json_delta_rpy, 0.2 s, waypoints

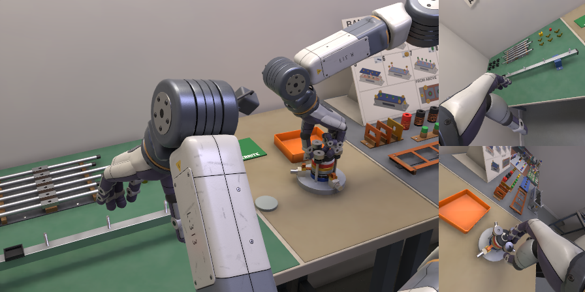R 501 -59 97, 0 0 -100, -40 -92 0, 29, tips 15 25 124, 24 68 125, 6 69 126, -10 41 65, -22 39 59. L 438 446 241, 0 0 -100, -100 0 0, 96, tips 15 12 123, 21 -106 124, 4 -106 125, -13 -107 122, -28 -104 102. Base. Camera -7 771 665, 61 -62 -50, -72 -70 -1

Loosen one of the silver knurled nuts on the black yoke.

{"right": {"position": {"x": -0.1, "y": -0.7, "z": 0.2}, "rotation": {"roll": 0.0, "pitch": 0.0, "yaw": -28.2}, "thumb": {"thumb_x": 0.1, "thumb_y": -0.2, "thumb_z": 0.0}, "index": {"index_x": 0.0, "index_y": -0.5, "index_z": 0.0}, "middle": {"middle_x": 0.0, "middle_y": 0.1, "middle_z": 0.0}, "ring": {"ring_x": 0.0, "ring_y": 0.0, "ring_z": 0.2}, "little": {"little_x": 0.7, "little_y": 0.0, "little_z": 0.8}}, "left": {"position": {"x": 0.0, "y": -0.2, "z": 0.0}}, "base": {"forward": -0.1, "left": -0.1, "turn_left": 0.0}}
